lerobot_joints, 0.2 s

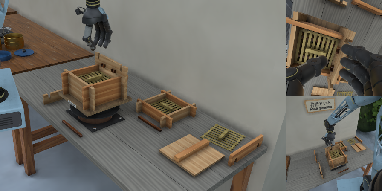R joints 7 13 38 118 -12 45 7, 557 253 347, 11 6 -99, 86 50 12, 26, tips 0 -26 176, 30 23 178, 0 23 178, -30 23 178. Torso joints 473. Base. Camera 79 -1117 847, 42 78 -46, 89 -44 6
{"j1.pos": 7.2, "j2.pos": 13.4, "j3.pos": 38.4, "j4.pos": 117.7, "j5.pos": -11.6, "j6.pos": 45.2, "j7.pos": 7.5, "grip.pos": 17, "thumb_x.pos": 0.0, "thumb_y.pos": -26.3, "thumb_z.pos": 175.6, "index_x.pos": 30.3, "index_y.pos": 23.2, "index_z.pos": 178.2, "middle_x.pos": 0.0, "middle_y.pos": 23.2, "middle_z.pos": 178.1, "ring_x.pos": -30.3, "ring_y.pos": 23.3, "ring_z.pos": 178.0, "t1.pos": 473.0, "forward.pos": 0.0, "left.pos": 0.0, "turn_left.pos": 0.0}

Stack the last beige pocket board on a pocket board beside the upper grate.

{"j1.pos": 8.6, "j2.pos": 11.8, "j3.pos": 43.9, "j4.pos": 122.3, "j5.pos": -9.4, "j6.pos": 43.3, "j7.pos": -9.1, "grip.pos": 17, "thumb_x.pos": 0.0, "thumb_y.pos": -26.1, "thumb_z.pos": 175.5, "index_x.pos": 30.3, "index_y.pos": 23.3, "index_z.pos": 178.1, "middle_x.pos": 0.0, "middle_y.pos": 23.5, "middle_z.pos": 178.0, "ring_x.pos": -30.3, "ring_y.pos": 23.3, "ring_z.pos": 177.9, "t1.pos": 472.7, "forward.pos": 0.1, "left.pos": 0.0, "turn_left.pos": 0.0}
